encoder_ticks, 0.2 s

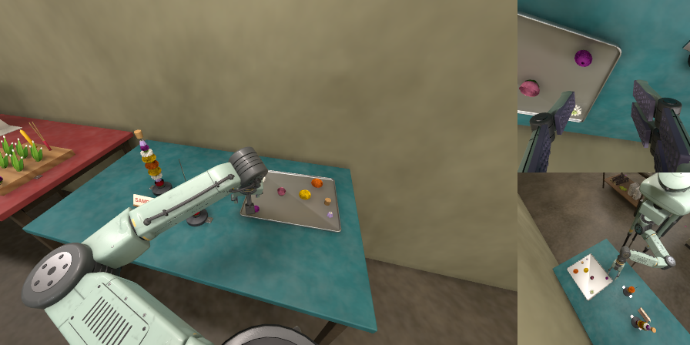R joints -76 84 77 130 -66 -92 -65, 697 114 120, 48 13 -87, -27 96 0, 63. Torso joints 618. Base. Head 8 39. Camera 241 11 599, 77 10 -63, 13 -99 0
1178,3002,2927,3530,1299,1002,1307,63,618,0,0,2048,2135,2494

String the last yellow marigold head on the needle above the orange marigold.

1270,3007,2947,3497,1320,1003,1274,63,617,0,0,2048,2136,2494
